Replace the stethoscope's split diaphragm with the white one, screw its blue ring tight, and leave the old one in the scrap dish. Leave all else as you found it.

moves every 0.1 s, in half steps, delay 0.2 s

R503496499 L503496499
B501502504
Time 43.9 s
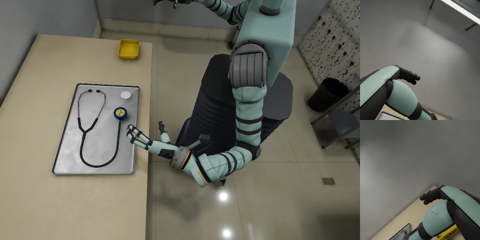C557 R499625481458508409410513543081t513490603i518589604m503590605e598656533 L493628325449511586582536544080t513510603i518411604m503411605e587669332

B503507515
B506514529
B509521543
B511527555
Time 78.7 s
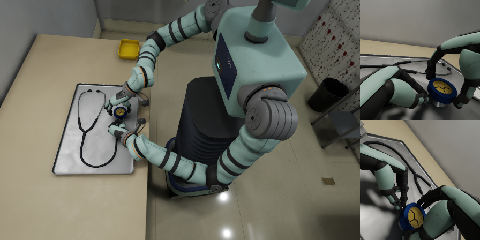C557 R462680370500600499403500477057t513505604i517574605m503574605e493650449 L462686361496555584600500505000t513465605i514453606m505462552e557676305

R502498501502494501500t500505500m500495500
R502498501500488500500t500501500i500499500m500500499
R502498501500464500500t501517498i500489499m500495499
R502498501500436500500t502533492i500478496m500490498
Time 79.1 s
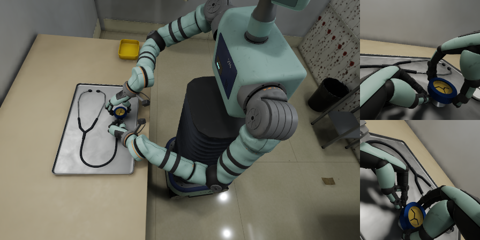C557 R462680371500600500403500475050t513508605i517570605m503570605e493650450 L462686361496555584600500505000t513465605i514453606m505462552e557676305

R503496502501410498500t503543485i500470493m500485497
R503496502501392498500t503539487i499472493m501487497
R503498502498384499500t503536488m501486497
R501496503498380499500t502530492i499477496m501488498e480458509
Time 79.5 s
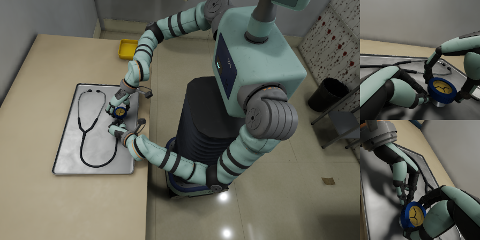C557 R462681371500600501424501436045t513511604i518569605m503569605e490643459 L462686361495555584600500505000t513465605i514453606m505462552e557676305

R499496502498382499500t501523496i500482498m501491499
R500496500499382497500t500516498i501487499m501493500
R502496501501382498500t500512498i500489499m500495499
R502496501500382500500t500509499i500491499m500496499
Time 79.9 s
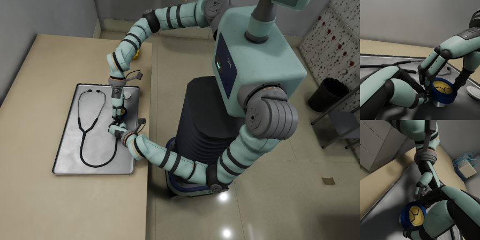C557 R462681371499600501501501400045t513511604i517569605m503569605e486634462 L462686362496555584600500505000t513465605i514453606m505462552e557676306

R502496501500382500500t501507499i500493499
R502496501500382500500t501512499i500489499m501494499
R502496501500382500500t502520497i500485498m501492499
R502496501502390501500t503528494i499480497m501490498
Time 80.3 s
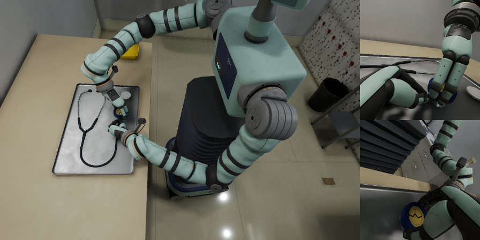C557 R462680371500600500579500438047t512510604i518569605m503569605e481630444 L462686362496555584600500505000t513465605i514453606m505462552e557676306

R502496501503430502500t503529494
Rt503528494i499482497
Rt503526495i500483497m500492499
R501496506t502524496i500485498m500493499
